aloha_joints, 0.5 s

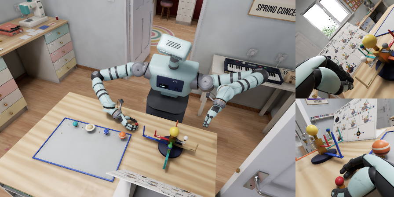R joints 42 76 -37 117 140 -33 19, 465 -133 17, -34 84 -42, 93 38 0, 34, tips 13 17 104, 20 63 105, 6 63 105. L joints 65 119 -31 140 90 -45 65, 469 255 172, 33 -10 -94, -90 28 -34, 0, tips 13 -35 104, 20 -42 105, 5 -41 105. Torso joints 134. Base. Camera 1153 86 888, -72 -17 -67, -28 96 7
[1.141, 2.083, -0.545, 2.450, 1.567, -0.787, 1.142, 0.00, 0.013, -0.035, 0.104, 0.020, -0.042, 0.105, 0.005, -0.041, 0.105, 0.724, 1.335, -0.640, 2.051, 2.449, -0.577, 0.334, 0.42, 0.013, 0.017, 0.104, 0.020, 0.063, 0.105, 0.006, 0.063, 0.105, 0.134, 0.000, 0.000, 0.000]

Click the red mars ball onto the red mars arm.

[1.141, 2.084, -0.546, 2.450, 1.567, -0.786, 1.142, 0.00, 0.013, -0.038, 0.103, 0.019, -0.040, 0.104, 0.005, -0.039, 0.104, 0.763, 1.373, -0.639, 2.077, 2.445, -0.573, 0.384, 0.36, 0.013, 0.021, 0.103, 0.020, 0.060, 0.105, 0.005, 0.060, 0.104, 0.134, 0.000, 0.000, 0.000]
